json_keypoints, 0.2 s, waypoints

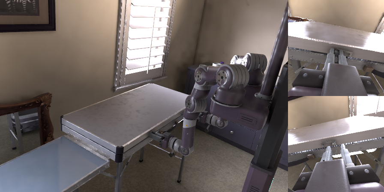R 410 -346 814, 100 -1 -7, -1 -100 -1, 30. L 451 101 808, 100 2 -4, 2 -100 -1, 14. Base. Camera -201 1243 1580, 51 -78 -37, -81 -58 11
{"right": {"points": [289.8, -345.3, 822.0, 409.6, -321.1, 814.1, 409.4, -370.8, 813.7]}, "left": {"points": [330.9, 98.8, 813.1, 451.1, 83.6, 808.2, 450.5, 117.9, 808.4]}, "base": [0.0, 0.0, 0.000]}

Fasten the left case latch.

{"right": {"points": [289.6, -345.0, 819.2, 409.5, -320.9, 811.3, 409.2, -370.5, 811.0]}, "left": {"points": [330.7, 98.7, 811.0, 450.8, 90.9, 807.2, 450.4, 110.9, 807.3]}, "base": [-0.2, 0.0, 0.000]}
